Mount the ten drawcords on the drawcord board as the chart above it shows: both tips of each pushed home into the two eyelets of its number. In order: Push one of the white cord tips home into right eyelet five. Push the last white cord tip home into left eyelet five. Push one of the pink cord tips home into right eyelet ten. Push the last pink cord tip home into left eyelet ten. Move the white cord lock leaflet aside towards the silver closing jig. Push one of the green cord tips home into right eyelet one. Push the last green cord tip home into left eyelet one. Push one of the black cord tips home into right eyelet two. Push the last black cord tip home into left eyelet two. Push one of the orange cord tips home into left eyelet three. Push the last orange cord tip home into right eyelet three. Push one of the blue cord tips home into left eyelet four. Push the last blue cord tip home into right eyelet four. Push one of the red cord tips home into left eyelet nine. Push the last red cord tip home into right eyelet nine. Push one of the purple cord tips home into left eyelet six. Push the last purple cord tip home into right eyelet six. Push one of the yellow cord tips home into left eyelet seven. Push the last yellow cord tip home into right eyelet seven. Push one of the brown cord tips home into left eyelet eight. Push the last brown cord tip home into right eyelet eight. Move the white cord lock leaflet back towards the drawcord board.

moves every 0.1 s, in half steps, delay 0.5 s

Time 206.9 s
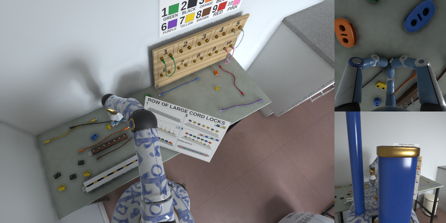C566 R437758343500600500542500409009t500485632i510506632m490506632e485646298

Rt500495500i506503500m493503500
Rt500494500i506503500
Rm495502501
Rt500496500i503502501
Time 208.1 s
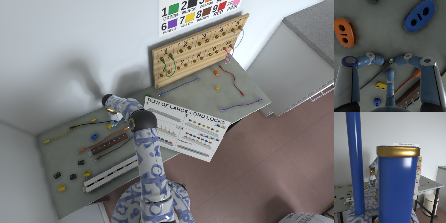C566 R437758343500600500542500409026t500477632i518510633m483510632e485646298

R494462499505540493500
R489468496508562489500
R487476496512578486500
R483478496516586487500
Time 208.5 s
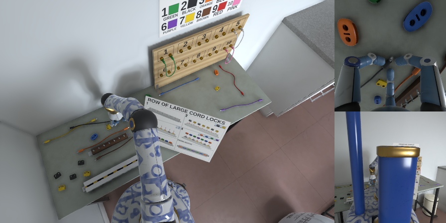C566 R437754342500600500541500409026t500479632i518510633m482511633e486643298

R483480496521588489500
R485480496523590489500
R485482494525588490500
R485482496527584492500
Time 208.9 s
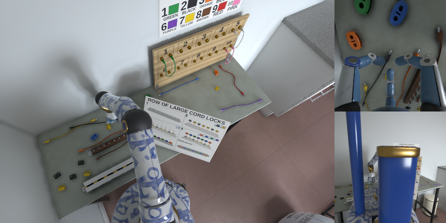C566 R436748342509600504500504400026t500479632i518511633m482511633e478637294

R487482496527576492500
R490488497521556495500
R493494497516536498500
R498496498508518499500
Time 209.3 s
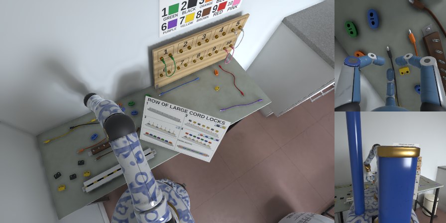C566 R433744341521597510441521422026t500479632i518511633m482511633e465635288

R500498500
hold
hold
R504510501503502493500
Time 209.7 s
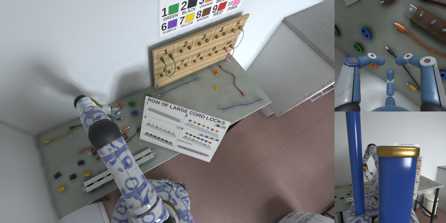C566 R431741341530594514416533458026t500479632i518511633m482511633e457635283

R508524503506506487500
R511540506509508476500
R516550510510510472500
R513548508511510476500
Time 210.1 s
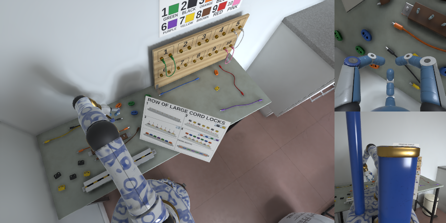C566 R431741341531594514415534460026t500479632i518511633m482511633e457635283

R511538504508506485500
R508528503
R507522503502500498500
R505514503
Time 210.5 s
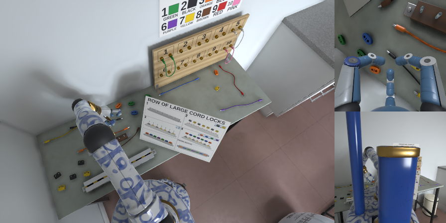C566 R434749342545588517419548467026t500479632i518511633m482511633e450646282

R502510500
hold
hold
Rm501500500
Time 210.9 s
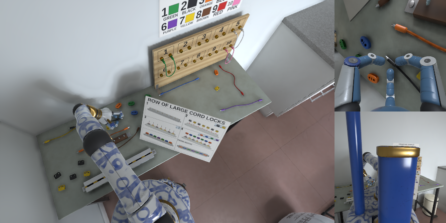C566 R436755343551584518421555471026t500479632i518511633m482511633e447655282

hold
Rm501501500
R502500502
R503498504t500503500i498499500m503499500
Rt500505500i496498500m504498500
R500502500m504497500
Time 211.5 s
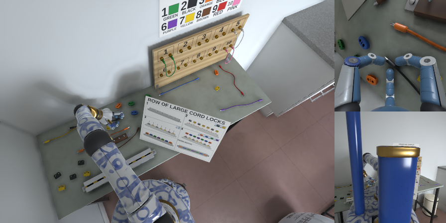C566 R436756343551584519421555471025t500479632i517510632m482510632e447655282

R500504500t500504500i496498500m504497500
R500506500t500504500i496498500m504497500
R500506500t500504500i496498500m504498500
R500508500t500504500i496498500m505498500
Rt500504500i496499500m502500500
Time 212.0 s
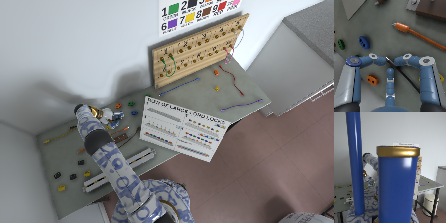C566 R437756344551584518421555471018t500483632i515509632m486508633e448656282

R502506500t500501499i497500498m502500498
R502500500t500503498i495499496m505498496
R500490500t500502498
R498472498497500508500
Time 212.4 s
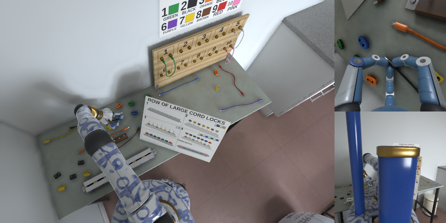C566 R436757344551584519421554471010t500487632i512505632m489505633e447656282

R493458497494500517500t500501499i494498496m507498496
R492460497493500521500t500502499m507498495
R492470497491500522500i492497495m508498495
R493484497494500515500t500502499i491497494m509497494
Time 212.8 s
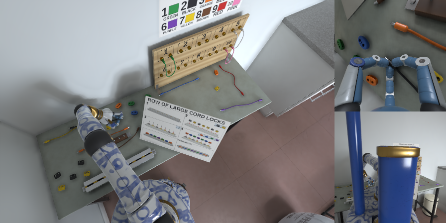C566 R436756344551584518421555471009t500488631i512505632m489505632e447655282

hold
R500498500
Rt500501500
Rm510498494
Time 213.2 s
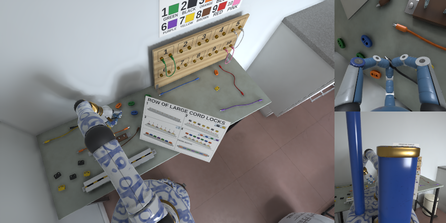C566 R434749343539591515415542469008t500489630i512505632m489504632e453644284

hold
R498496500500502500500t500500501
R492486497505508503500i490498494
R483468494509516507500m510499494
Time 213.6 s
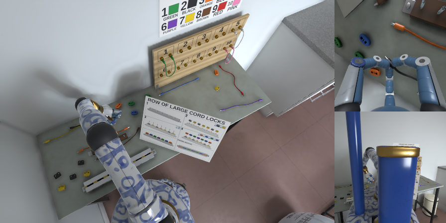C566 R434748343537592514414539468007t500490630i512505632m489504632e454642284

R470444490514530512500
R456422488521542517500i490498493
R447406484523552521500m510499493
R439400483526560526500
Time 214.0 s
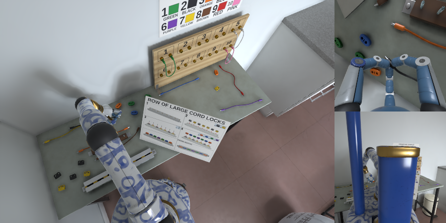C566 R433747343536592514413539471007t500490630i512505632m489504632e454642283

R435404481527566530500
R428414480525570533500
R422426479524576537500
R416438478524582541500t500499501
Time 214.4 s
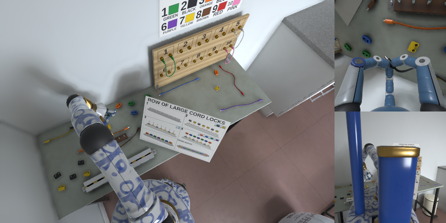C566 R424732340530594517405530502007t500490630i512505632m489504632e453631278

R414442476523584543500
R413446474519586546500
R416446476515586548500i489498493m511499493
R420448477513582549500
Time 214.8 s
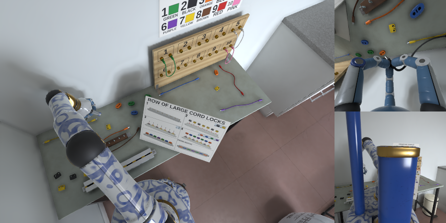C566 R409713337518596523416503554007t500490630i512505632m489504632e450621268

R426452480509574545500t500499502
R439462483506560538500
R458474488504540526500
R477486493502522514500
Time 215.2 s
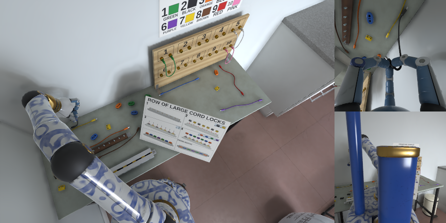C566 R390702332503595530467473590007t500489631i512505632m489504632e446618260

R490492499501510506500
R498498500
hold
hold
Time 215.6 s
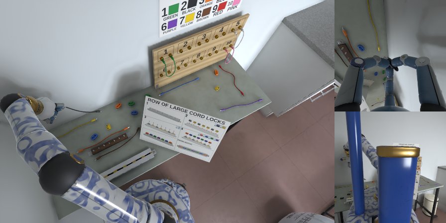C566 R377694328493593535517466592008t500489632i512505632m489504632e442617254

Rm511500493 B500498500
B500489500
B500476500
R506498501500500502500 B500462500
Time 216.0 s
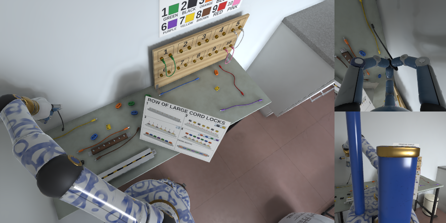C566 R376693328492593536523466591008t500489632i512505632m489504632e442617253

R504498501 B500452499
B500447499
Ri489498492 B500446500
B500450500
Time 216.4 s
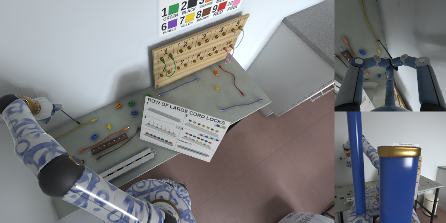C566 R380693329492593536522466591008t500489632i512505632m489505632e446617255

B500458500
B500470499
B500483500
hold
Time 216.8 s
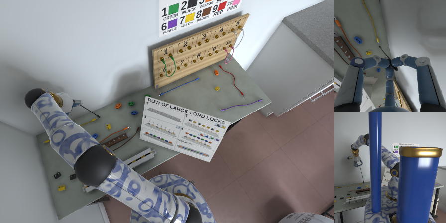C566 R401693336491593536523466591008t500489632i512505632m489505632e467617261

hold
hold
hold
hold
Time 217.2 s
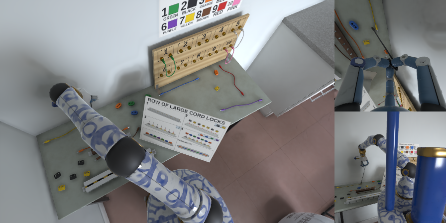C566 R414693340491593536523466591008t500489632i512505632m489505632e480617265

hold
R510498503501508504500
R523496507499516508500i488499492
R546494513498530514500
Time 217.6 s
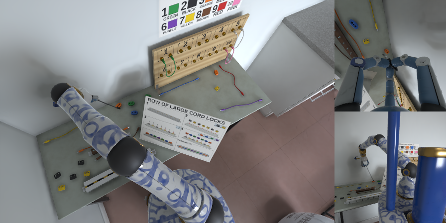C566 R414693340491593536523466591008t500489632i512505632m489505632e480617265

R566494521495546523500
R589490527494564531500i489498492
R606488533493576535500
R616488533492582540500
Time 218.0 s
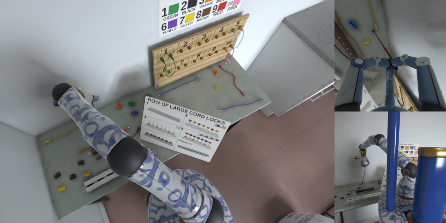C566 R416692341491593537529467590008t500489632i512505632m489505632e481615265

R620488535490584542500
R621488537488584542500
R621488537486584542500
R621488537486582542500
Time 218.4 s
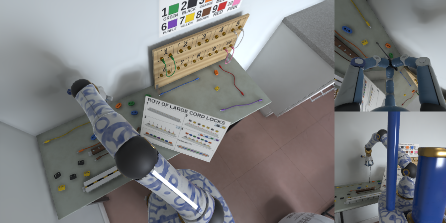C566 R433691347488592538570481569008t500489632i512506632m489505632e489605263

R623488537486582542500
R621486537486582542500
R619486537484582545500
R617488541486574542500
